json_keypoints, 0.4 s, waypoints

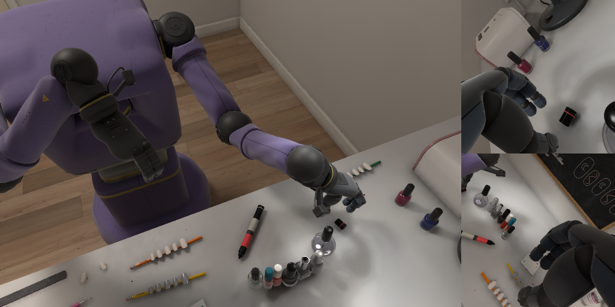R 564 80 997, 6 2 -100, 94 33 6, 36, tips 17 14 106, 26 66 106, 7 66 106. L 699 456 803, -1 -1 -100, -15 -99 1, 36, tips 17 -14 105, 26 -66 107, 7 -66 107. Camera 983 118 1474, -61 19 -77, 37 93 -6
{"right": {"points": [556.1, 77.3, 1117.0, 537.2, 70.1, 995.4, 589.9, 88.9, 999.0], "thumb": [16.7, 14.3, 105.6], "index": [26.3, 65.9, 106.2], "middle": [7.2, 65.9, 106.2]}, "left": {"points": [700.4, 456.2, 923.1, 695.0, 428.0, 803.3, 703.2, 483.1, 802.9], "thumb": [16.9, -14.4, 105.2], "index": [26.3, -65.7, 106.7], "middle": [7.2, -65.7, 106.7]}}

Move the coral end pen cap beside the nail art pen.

{"right": {"points": [556.1, 77.3, 1117.0, 537.1, 70.1, 995.5, 589.9, 88.9, 999.1], "thumb": [17.0, 14.9, 105.8], "index": [26.3, 66.1, 106.2], "middle": [7.2, 66.1, 106.2]}, "left": {"points": [726.4, 460.3, 900.3, 722.2, 432.1, 780.4, 729.6, 487.8, 780.2], "thumb": [17.0, -14.1, 105.2], "index": [26.3, -65.9, 106.7], "middle": [7.2, -65.9, 107.0]}}
